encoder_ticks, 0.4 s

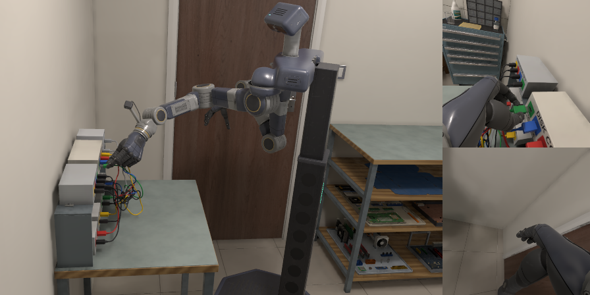R joints 27 5 -3 128 14 -98 -17, 390 -279 133, 0 0 -100, 100 0 0, 96, tips 15 -12 123, 21 106 124, 4 106 125, -13 107 122, -28 104 102. L joints -23 80 95 92 83 28 -98, 503 550 222, 62 42 -66, 56 -83 0, 3, tips 14 -35 124, 15 -63 125, 7 -45 63, -10 -43 56, -22 -42 51. Torso joints 662. Base. Camera -224 1760 834, 26 -90 -36, -95 -30 8
2354,2104,2009,3506,2212,934,1856,96,15,-12,123,21,106,124,4,106,125,-13,107,122,-28,104,102,1785,2955,3133,3097,2998,2370,934,3,14,-35,124,15,-63,125,7,-45,63,-10,-43,56,-22,-42,51,662,0,0,2048

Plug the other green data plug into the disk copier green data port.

2354,2104,2009,3506,2212,934,1856,96,15,-12,123,21,106,124,4,106,125,-13,107,122,-28,104,102,1792,2952,3127,3083,2989,2376,946,0,15,-46,121,17,-51,121,7,-45,63,-10,-42,56,-22,-42,52,662,0,0,2048
